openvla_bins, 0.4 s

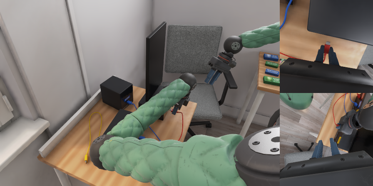R 362 -60 1090, -44 83 35, -84 -24 -48, 24. L 189 97 1132, -16 71 68, 44 -57 70, 16. Base. Camera 1596, -1 -78 -63

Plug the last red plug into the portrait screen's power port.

128 128 128 128 128 128 56 120 128 134 127 127 128 0 128 128 128
